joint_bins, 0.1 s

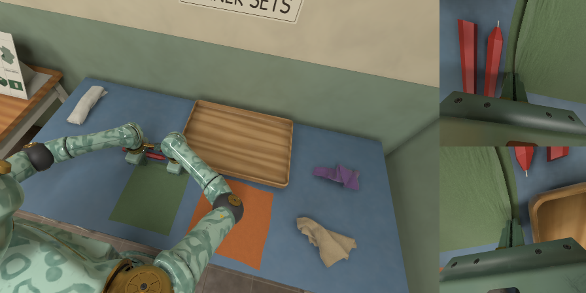R joints 67 26 -73 88 96 -110 4, 505 -124 13, 0 -1 -100, 100 0 0, 2. L joints 66 13 -71 81 93 -114 9, 503 39 13, 1 -1 -100, -100 -1 -1, 3. Torso joints 286. Base. Camera 136 -342 874, 53 8 -85, 24 -97 5

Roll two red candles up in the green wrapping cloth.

128 128 128 128 128 128 128 17 128 128 128 128 128 128 128 16 128 128 128 128
